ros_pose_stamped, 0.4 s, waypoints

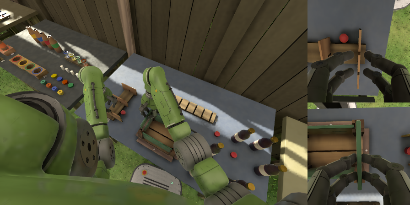R 389 148 156, -22 5 -97, 20 98 0, 2, tips 19 -8 145, 18 10 144, -18 10 144, -18 -8 143. L 367 381 151, 0 0 -100, -98 19 0, 17, tips 19 17 147, 18 -16 147, -18 -16 146, -18 17 147. Base. Camera 97 24 803, 49 16 -85, 32 -95 0
right_pose: {position: {x: 0.3895, y: 0.1480, z: 0.1559}, orientation: {x: -0.098, y: -0.989, z: -0.012, w: 0.113}}
right_gripper: {position: 0.0017}
right_thumb: {thumb_x: 0.0188, thumb_y: -0.0075, thumb_z: 0.1453}
right_index: {index_x: 0.0184, index_y: 0.0101, index_z: 0.1443}
right_middle: {middle_x: -0.0184, middle_y: 0.0103, middle_z: 0.1441}
right_ring: {ring_x: -0.0184, ring_y: -0.0077, ring_z: 0.1433}
left_pose: {position: {x: 0.3667, y: 0.3812, z: 0.1510}, orientation: {x: 0.635, y: -0.772, z: 0.001, w: 0.000}}
left_gripper: {position: 0.0171}
left_thumb: {thumb_x: 0.0185, thumb_y: 0.0166, thumb_z: 0.1467}
left_index: {index_x: 0.0184, index_y: -0.0164, index_z: 0.1465}
left_middle: {middle_x: -0.0184, middle_y: -0.0164, middle_z: 0.1463}
left_ring: {ring_x: -0.0184, ring_y: 0.0169, ring_z: 0.1468}
base: {forward: 0.0000, left: 0.0000, turn_left: 0.000}

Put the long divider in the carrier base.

right_pose: {position: {x: 0.3897, y: 0.1481, z: 0.1378}, orientation: {x: -0.097, y: -0.984, z: -0.020, w: 0.147}}
right_gripper: {position: 0.0000}
right_thumb: {thumb_x: 0.0188, thumb_y: 0.0135, thumb_z: 0.1332}
right_index: {index_x: 0.0184, index_y: -0.0179, index_z: 0.1273}
right_middle: {middle_x: -0.0184, middle_y: -0.0127, middle_z: 0.1331}
right_ring: {ring_x: -0.0184, ring_y: 0.0153, ring_z: 0.1304}
left_pose: {position: {x: 0.3684, y: 0.3942, z: 0.1202}, orientation: {x: 0.632, y: -0.775, z: 0.001, w: 0.000}}
left_gripper: {position: 0.0175}
left_thumb: {thumb_x: 0.0185, thumb_y: 0.0168, thumb_z: 0.1467}
left_index: {index_x: 0.0184, index_y: -0.0163, index_z: 0.1466}
left_middle: {middle_x: -0.0184, middle_y: -0.0170, middle_z: 0.1465}
left_ring: {ring_x: -0.0184, ring_y: 0.0168, ring_z: 0.1469}
base: {forward: 0.0001, left: 0.0000, turn_left: 0.000}
